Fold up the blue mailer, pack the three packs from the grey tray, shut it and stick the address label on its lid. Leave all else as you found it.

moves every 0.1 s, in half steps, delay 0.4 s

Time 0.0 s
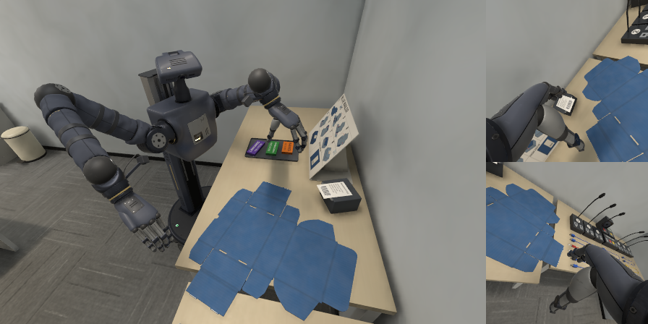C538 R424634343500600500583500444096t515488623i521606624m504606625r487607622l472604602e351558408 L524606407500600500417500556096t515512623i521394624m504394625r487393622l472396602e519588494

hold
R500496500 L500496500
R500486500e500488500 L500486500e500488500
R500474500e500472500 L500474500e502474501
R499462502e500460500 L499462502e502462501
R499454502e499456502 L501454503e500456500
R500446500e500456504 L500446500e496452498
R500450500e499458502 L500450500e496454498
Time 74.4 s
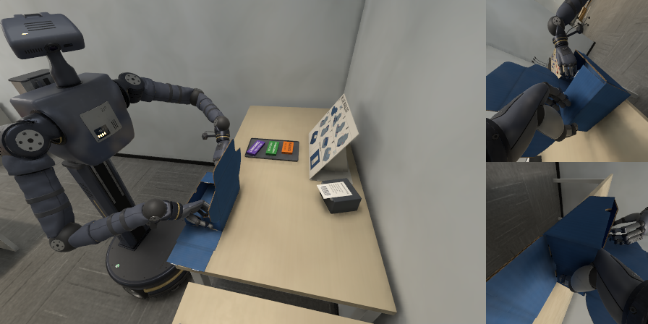C538 R454675378574561470525517595000t516540624i523554625m505551624r488551620l473553608e339655355 L467659432532590469532521593040t515482624i521428625m504424626r487425622l472422610e424612537

Li501502500
L502506501t500497501i501499500m500504500r500504500l500502500
L496516495505496498500t500496501i500500499m500506500r500505500l500504500
L489528490513494497500t500495500m500506500r500505500
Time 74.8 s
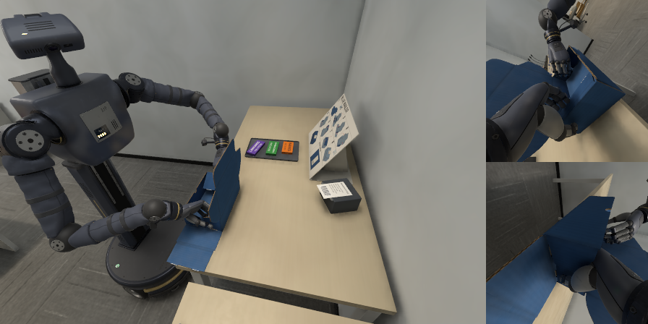C538 R454675378574561470525517595000t516540624i523554625m505551624r488551620l473553608e339655355 L466666431532590472531518593044t515482624i521421626m504425626r487425622l472422610e425614535

L488536492520494506500t500494500m500500499r500505500l500504500
Ri497484492m500496498 L492540498527492514500t501492498i500503500m500502499r500501500
L495538502531490514500t502488498i500504500
L495530504531490509500i500504500m501504499
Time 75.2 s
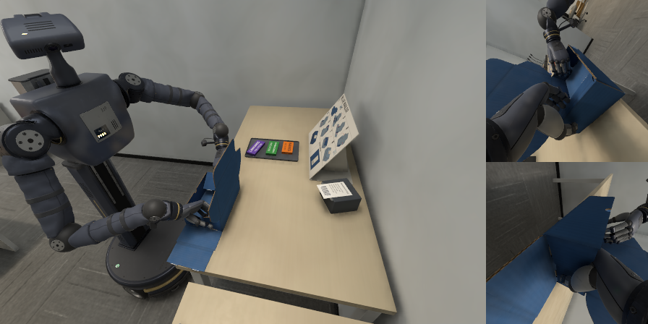C538 R454675378574561470525517595000t516540624i523554625m505551624r488551620l473553608e339655355 L466667431533590473530517594040t515480625i521421625m504428626r487428622l472424610e425615535

L497520505523494507500t503490498i500504500m501505499
L499512506513496505500t503490498i500504500m500505499r500501500l500501500
L499508506t502490498i500504500m500505500l500502500
R502506501498500499500 L499506506504498502500t502490498i500504500m500505500r500502500
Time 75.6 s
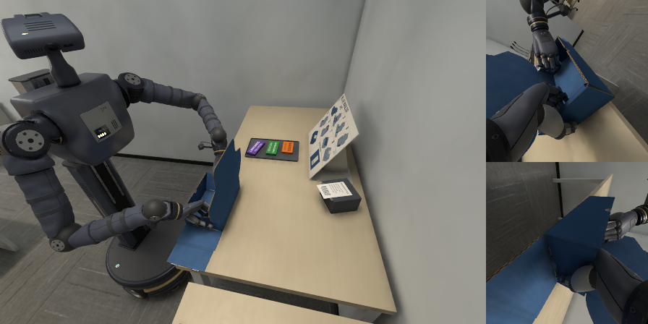C538 R454675378574561470525517596000t516540624i521554625m505551625r488551620l473553608e339655355 L464674431529595492524501597036t514477624i521423625m503429625r487431622l472428610e428615529

L500506509501500503500t503488497i500504499m500507499r500502500l500502500
L501506507499500502500t503487497i500505499m500509498r500503500l500502500
L503506508496500503500t503486497i500506499r500503499
L503506508494500504500t503485496m501509498r500504499
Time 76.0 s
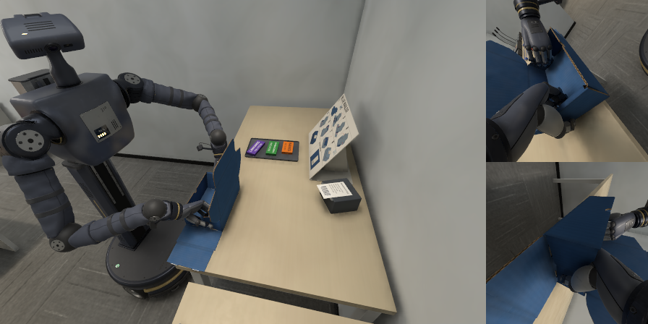C538 R454675378574561470525517596000t516541624i521554625m505552625r488551620l473553608e339655355 L464676432527596503521491597028t514472623i521428625m504431625r487431622l472429610e430615526

R500508500 L503506508492502503500t503484496i500506499m501510498l501502500
L503506508492502503500t503483495i500508498m501511497
L502506510492500503500
L502506510492500503500t503482494i499509498m500512496r501504499
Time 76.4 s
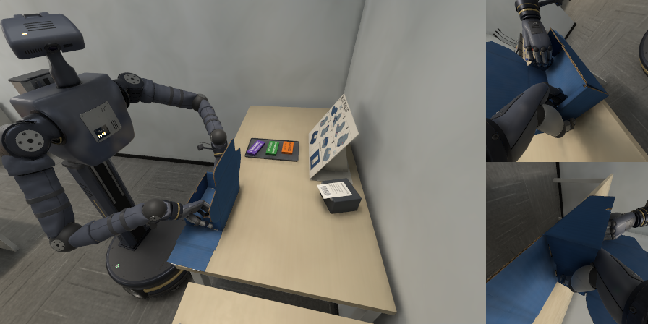C538 R454675378574560470525517595000t516541624i521554625m505552625r488551620l473553608e339655355 L464676433526597501522493597025t514470623i521430625m503431625r487433622l472431610e430615527

L503506508491502504500t503481494i499510498
L504506506489502503500
L502506505487502500500t504480493i500510497m501513496r500505499l500501500
L501504503484502496500
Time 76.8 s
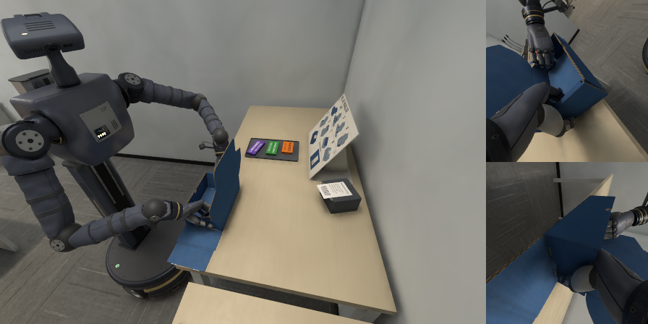C538 R454675378574560470525517595000t515541624i521554625m505552625r488551620l473553608e339655355 L464676433524597494524500597023t514469623i521431625m504432626r487433622l473433610e428615529

L502502501485502490500t504480493i500510497m501512496r500505498l500502500
L501500498485504481500t503480493r501505498
Rt497521491 L501498498485504472500t503480493i500508498m501511496l500502500
L502498496486502470500t503480492i500508498m500511496l500502500
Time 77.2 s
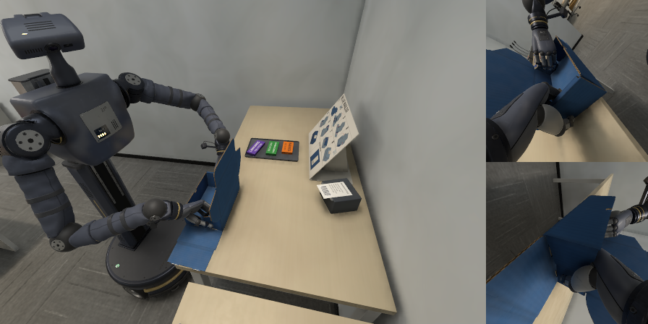C538 R454675378574560470525517595000t515541624i521554625m505552625r488551620l473553608e339655355 L464677434523596486526508596016t515465622i521434624m503435625r488435621l473433610e426616532

L503498495490500470500t503480492i499508498m500511496r500503499l500503500
L503498495494498472500t502479491i499509497m500511495r500504499e489500512
L502498496496498482500t502478491m501512495l500503499
Lt501478490i500509497m501513494
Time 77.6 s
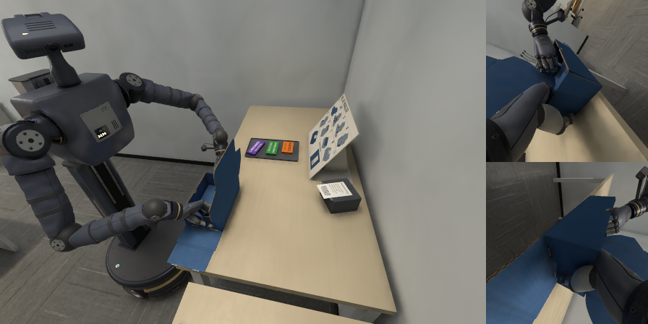C538 R454675378574560470525517595000t515540624i521554625m505551625r488551620l473553608e339655355 L465677435535590476530514594005t516459621i521440623m504440624r488438620l473436610e422618536

Lr500504499
Lt501477490l501502500
R500508500 Lr500504499
L504508497499498493500
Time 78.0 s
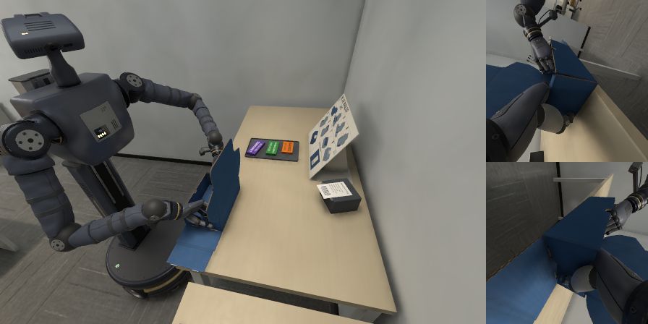C538 R454675378574560470525517595000t515540624i521554625m505551624r488551620l473553608e339655355 L465676434550582472532513594004t517460622i521441623m504441625r488439620l473437610e420618539

L505516496501496494500
L502520496
L504524497t500478490r500505498l501503499
L504526497t503474487m500509496r500503499l500503499
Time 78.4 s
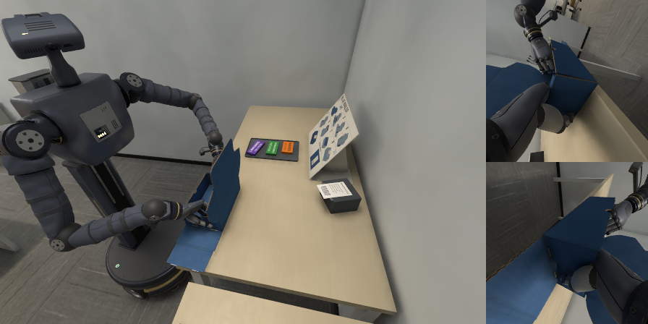C538 R454675378574560470525517595000t515540624i521554625m505551624r488551620l473553608e339655355 L465676434549582472532513594004t517460622i521441623m504441625r488439621l473438610e420618539

L503528499
hold
hold
hold
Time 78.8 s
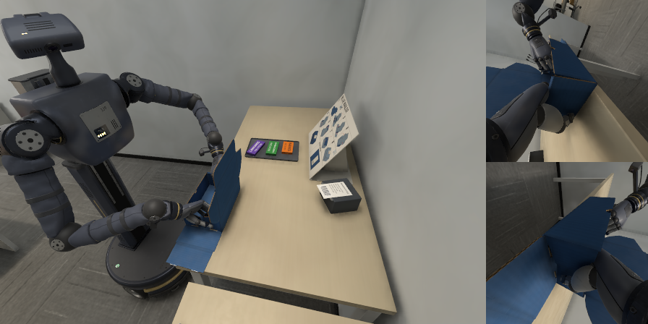C538 R454675378574560470525517595000t515540624i521554625m505551624r488551620l473553608e339655355 L465677434550583473531512594004t516460623i521442623m504441625r488439621l473438610e420618538

L504530497t501485494i500505499m500505498r500502500l500501500
Lt500499500i500501500m500501500r500501500l500501500
L503532499t500501500i500499500m500499500r500499500l500499500
Lt500502500i500497500m500497500r500497500l500497500
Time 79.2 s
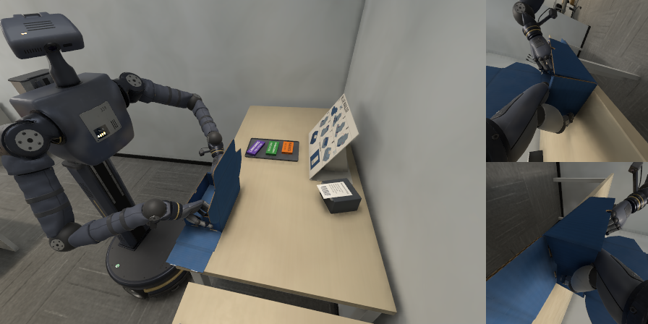C538 R454675378574560470525517595000t515540624i521554625m505551624r488551620l473553608e339655355 L465677434549583473531512594004t516460622i521441623m504441626r487439621l472438609e420618538

L504532502r500497500l500497500
Li500499500m500498500r500499500
Lt501497499i500503500
Li500505500
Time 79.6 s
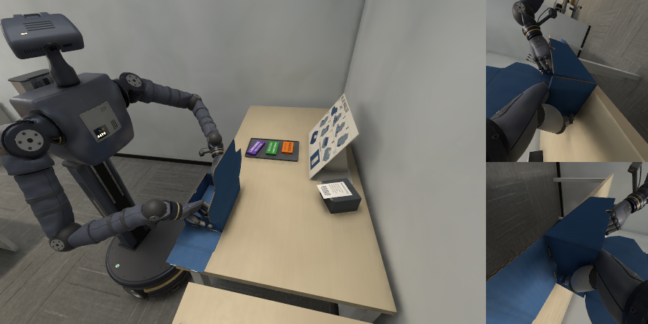C538 R454675378574560470525517595000t515540624i521554625m505551624r488551620l473553608e339655355 L465677434549582473531513594007t515463623i521441623m504441626r487439621l473437609e420619538

Rt496521491i499483492m500497499 Lt501495499
L504524506t501494499
L504510506t501494498i500501499
L504494506t502494498
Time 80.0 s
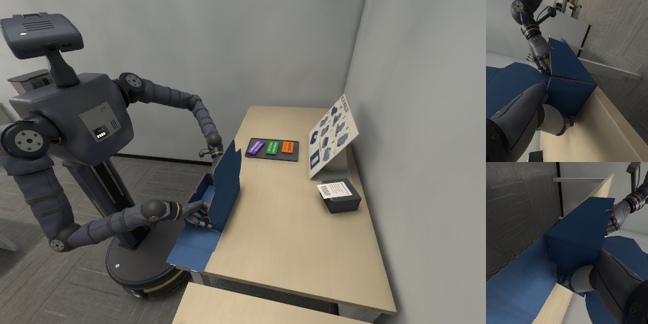C538 R453675378574560470525517595000t515540624i521554625m505551624r488551620l473553608e339655355 L465678433550582473531512594012t515466623i521440624m504438626r487437621l473435610e420619538

Rt495524490m500499499 L503492504t502493498
Lt501493498
Lt500493497i499502499
Lt500492497
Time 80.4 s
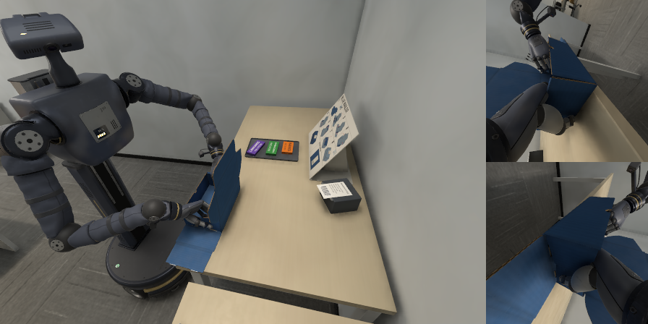C538 R454675378574560470525517595000t516539625i525553625m505550624r488551620l473553608e339655355 L465677433550582474530512595010t515465623i521443624m504438626r487437621l473434610e420619538

L501498498t499492497
Rt497519492i495488494 L501498498502502501500t498501500i500494502m500505499r500504500l500505500
R501508507t499506498i498496499m500499500 L503498499512506511500t498503501i500493502m500506499l500506500
R503508513t500499500i501501500m500501500r500501500l500501500 L504496497525512522500t498504501m500506500r500504500l500506500
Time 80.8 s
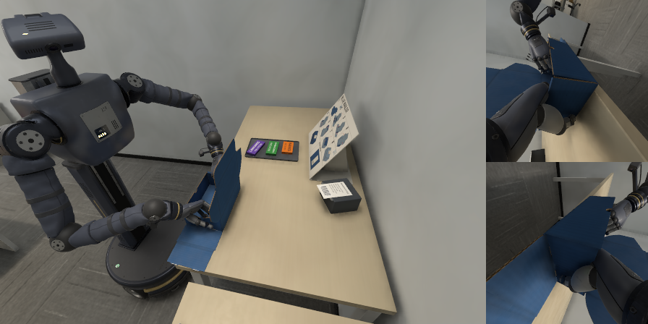C538 R454675378574560470525517595000t516539625i525552624m504551624r488551620l473553608e339655355 L466677434552581474531511595010t517465623i521443623m504438626r487437621l473434610e419619539

R503506513t500498500i502502500m500502500r500503500l500502500 L504496497533516528500i500497501m500505500r500505500l500506500
R503498508t500497500i502503500m500504500r500504500l500504500 L504498497531514527500i500498501m500505500l500506500
R496468503t500497499i501504499m500505500r500505500l500505500 L500498500520508517500t500499500i500499500m500501499l500501500
R488434496502502501500t499489499i499512500m500512500r500509501l500509501e507496495 Lt501487496i500507498m501503498r500502500
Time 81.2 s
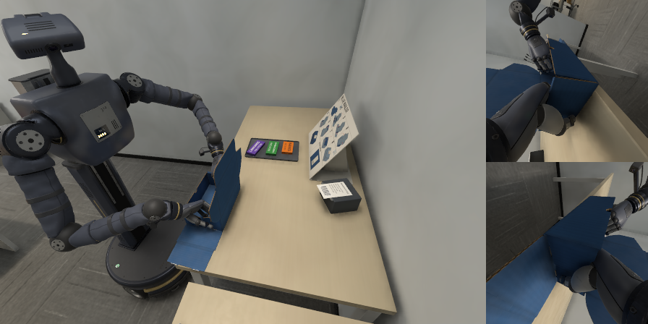C538 R454675379574560470525517595000t516538625i524553625m504551624r488551620l473553608e339655355 L466676434549584476532508594011t516466623i521438624m504442625r487440621l473438610e421618537

R480418486511508505500t499483499i498518501m500520501r500514501l500518501e511496492 Lt502474491i500513496m501505497l500499500
R475422474522516514500t499486500r499518501l500513501e513494488 L500500500t503469486i500516494m501509495
R471444456537526524500i497509501m500511501l500510500e509494491 Lt502474488m500512494
R467466441551536533500t500498500i497503500l500506499e503496495 Li499512495m500514493r500501500l500501500
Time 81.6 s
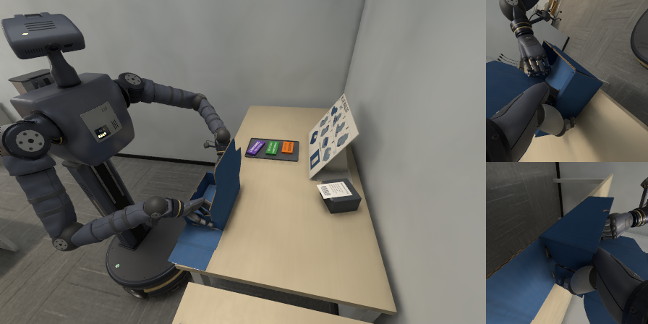C538 R454673380574560470525517595006t516534625i526556625m504554624r488555620l473557608e340655355 L466676434532594491541495591013t515469624i521435625m504447625r487445621l473445610e429615529

R466476435558540536500e502498496
R464478434559542534500l500503500e502498496 L499500502498500499500m503513494
R464482434558542536500i499500500e503498495 L501500503489500503500
R464486434558542536500 L502500505478500507500
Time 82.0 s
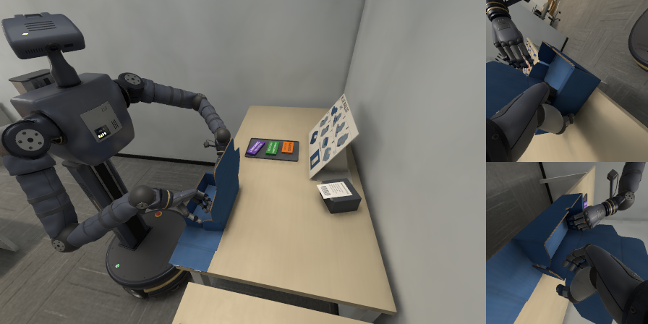C538 R448657375564572473535504594040t515519624i524574626m504574625r487573621l473573610e342654353 L466676434531595491541495591003t516462622i521442623m504445625r487446621l473444610e429615529

R465494433556542535500 L503502508474500507500
R461506431556540535500 L501502507474500507500
R457518431558540536500 L501500507473500509500t500476489i500513495m499515492r501505498
R455528430558542536500 L502500505473500509500
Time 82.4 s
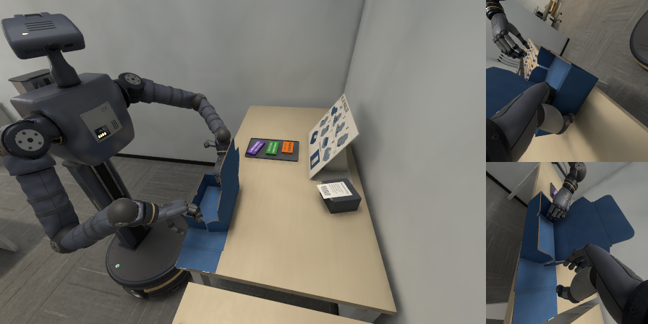C538 R439653361536593496564479574042t515518624i521575625m504575625r487575621l473578609e343653352 L466676434530595488541499591003t517461622i520441624m505445625r487447621l473444610e428615530

R455534430558542536500e484504501 L502502505474500507500
R457540435555538533500e487504503 L502502505474500507500
R467568459541530525500 L500502504484500505500i499515494r500501500
R480588481527520518500
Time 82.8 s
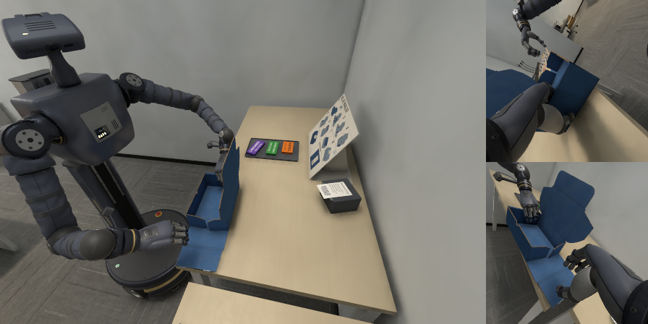C538 R430654347514594531589474538042t515518624i521575626m504575625r487575621l473578609e341653351 L466676435525592469541519589003t517461622i521441624m504445626r487446622l473444610e423619534

R492562494513510509500
R499522497 Lt500477489r501500500
L500500500
hold
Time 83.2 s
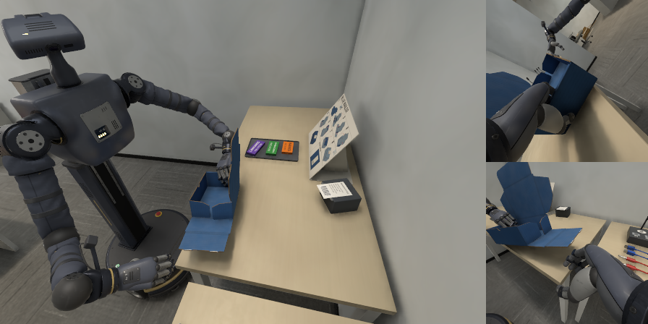C538 R420664336507577563599488503042t515518624i521575626m504575625r487575621l473578609e337654352 L466676436520587454539536585002t517461622i521440624m501447625r488449621l473444610e418624535

R504498500498498499500 Lt499477490m504514492r500501499
R527488500498492499500
R554478500500484500500
R566474498500482500500
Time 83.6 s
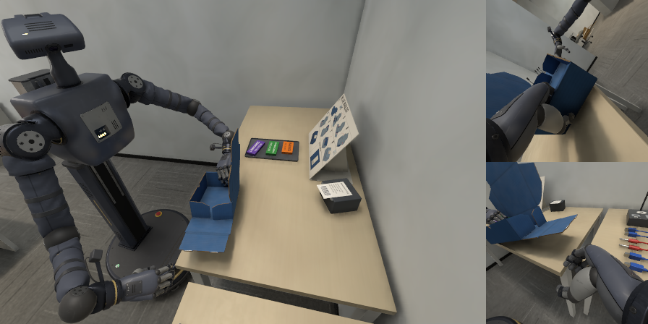C538 R419672335507573568600492498042t515518624i521575626m504575625r487575621l473578609e335655353 L466676435520587454539536585002t517461622i520441624m501447625r488448621l473444610e418624535

R566474498500482500500 L501500498503500499500
R564474499498482499500 L498500495516500495500
R560474501498484499500 L497500492531500491500e534460495
R537482515500490500500 L497498489537500490500
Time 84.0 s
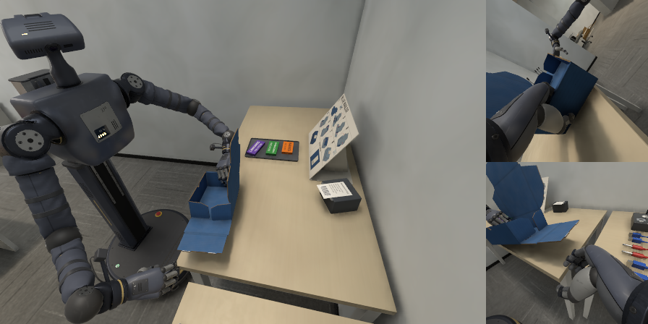C538 R425669335503574568600492505042t515518624i521575626m504575625r487575621l473578609e342652350 L466676436520587454539535585003t516461623i520441624m503446625r488448621l473444610e418624534

R515496528498496499500 L497500489539500490500t497478490r500502499
R502522523492500498500 L495500488539500489500
R502536514485498495500i501502500 L495502488539500489500
R511512519470480485500 L495502488539500489500
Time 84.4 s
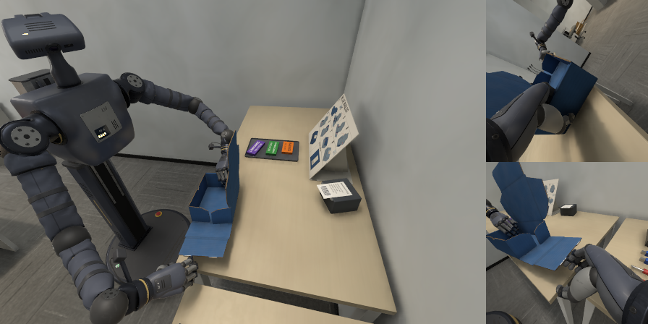C538 R439664335494574567598492518041t515518624i521574626m504575625r487575621l473578609e357644343 L466676435524591465540523589003t517461623i520441624m503446625r488448621l473444610e422620534

R519476530457462474500 L497502489537500490500
R525464535456452468500i501503500 L497502492523500494500t496475489i500512495m502511493
R527468532459450466500i500503500
R527472527464448466500
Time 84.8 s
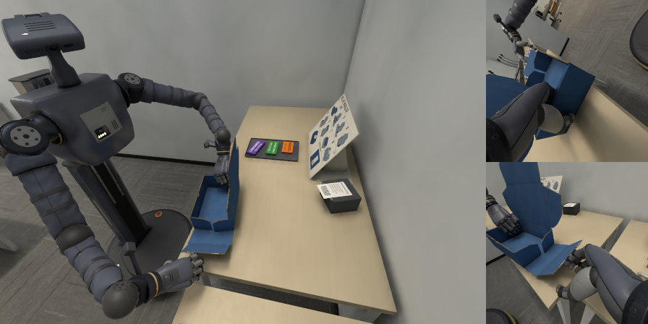C538 R441667338494578562597491521041t515518624i521574625m504575625r487575621l473578609e358645345 L466676434532594493541493591003t517462623i520441624m503448625r488450620l473444610e430613528

R526476524466450469500
R515486514479470480500 Lt495473488m500510494
hold
R500500500500498500500
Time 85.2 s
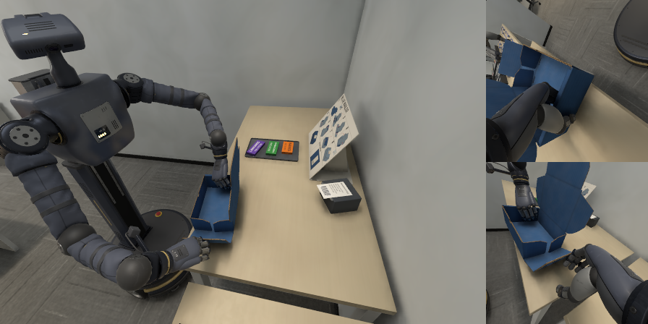C538 R446662343498594533582483555042t515518624i521575625m504575625r487575621l473578609e361642344 L465676433537592510540474588003t518464624i520443623m504449624r488450620l473444610e434612521

hold
Lt494474488m502511494
R502498505499498497500
R511490522494480486500
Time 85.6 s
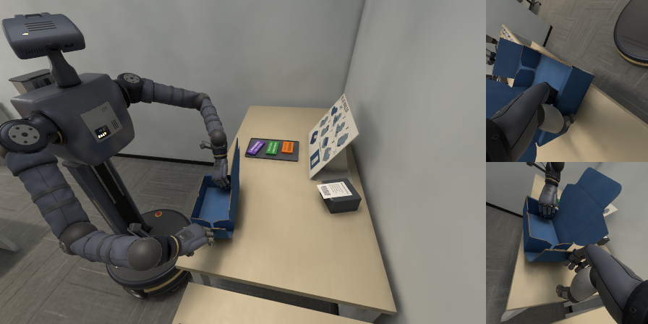C538 R450658346507598517564482575042t515518624i521576625m504575625r487575621l473578609e364640343 L465676433537592510540475588003t517464624i520442623m503449624r488450620l473444610e434612522

R520484540487460473500i501500501
R524480550484452469500e528492516
R525482556487452469500
R526486563491456469500i499499499
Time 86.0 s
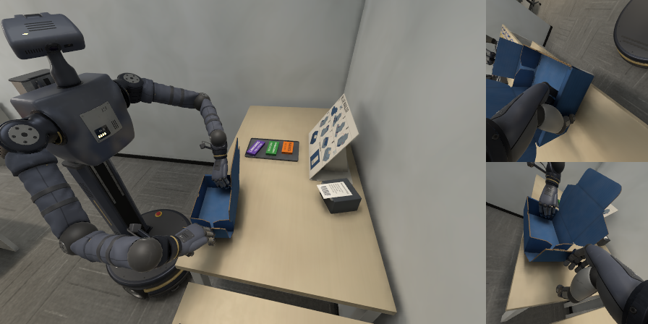C538 R450658346507598518563482576042t515518624i521576625m504575625r487575621l473578609e365640343 L465676433537592510540475588003t517464624i520442623m502450624r488451620l473444610e434612522

R523492565494464472500 Lt493474488m503511493
R517500558497474479500m499501500
R509508547500484487500
R506518541502490492500
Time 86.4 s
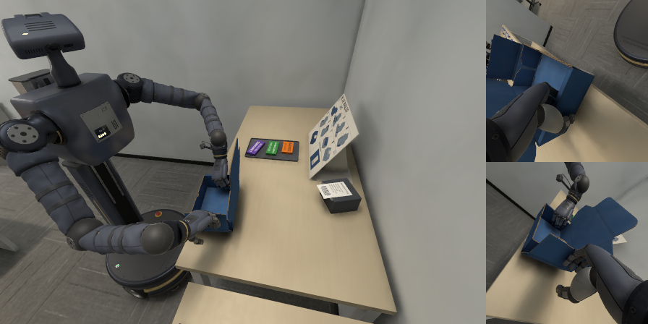C538 R456654356524596513530480593042t515518624i522576626m504575625r487575621l473578609e370638346 L465676433537593510540475588003t517464624i520442623m502449624r488451620l473444610e434612521

R506524537501494494500e495510511
R505534534500496496500e488510501
R503542529498498495500i501506502m501500500e485512503
R502546519497500496500i501508502 Lt492473487
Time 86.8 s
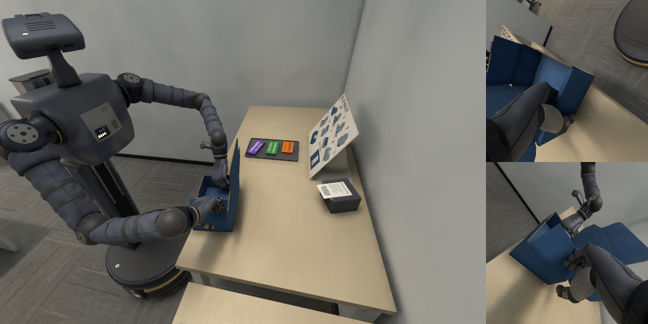C538 R460654369536592517506480598041t515518624i521575625m504574625r487575621l473578609e373639351 L465676433537593510540475588003t516464624i520443623m502449624r488450620l473444610e434612521

R500546509494502499500
R499530502i501503500
R498512499497502501500
hold
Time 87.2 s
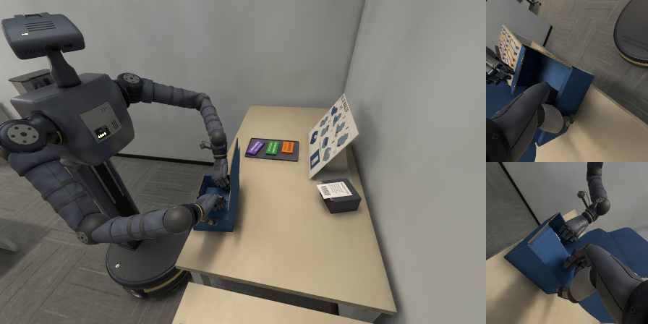C538 R461659376540590518502480598040t515518624i520572625m504575625r487575621l473578609e371641352 L465676433537592510540475588003t516464624i520443623m502449624r488450620l473444610e434612522

Ri500498500
R500504500t500504500i499500500m500496500r500496500l500497500
R492514507495506502500t500505500m500495500l500496500
R485528512489512503500m500495500r500496500l500496500
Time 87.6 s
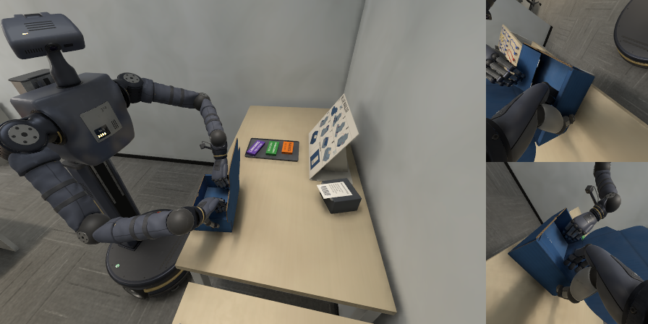C538 R461665378541590515502482598044t515518624i521578626m504575625r487575621l473578609e369643353 L465676433537592510540475588003t516464624i520442623m502449624r488450620l473444610e434612521

R485536508483512511500t501500500m500499500l500497500
R487540503478510520500t502508499i500496500m500499500 Lt491474487
R494536499475510523500
R496528495477510519500t501508499i500496499m500497499r500499500l500499500
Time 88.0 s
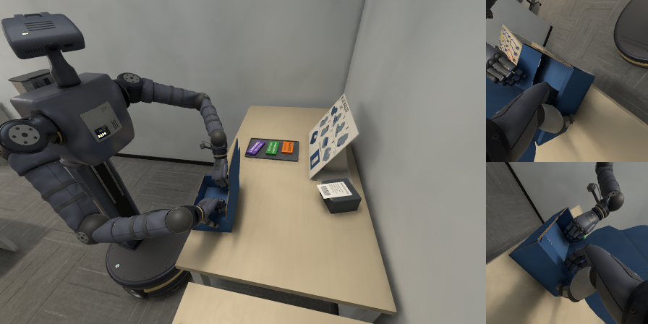C538 R460667379540591512506485599040t514520624i520579626m504572625r487572621l473575609e368643354 L465676433537593510540475588003t516464624i520442623m502449624r488450620l473444610e434612521

R496518495482506513500t501507499i500496499m500495499r500498500l500498500
R496510494489504508500t500507499i500496499m500494499
R497506492t500507499i500496500r500498500l500498500
Rt500507499i500496500m500495499r500498500l500498500
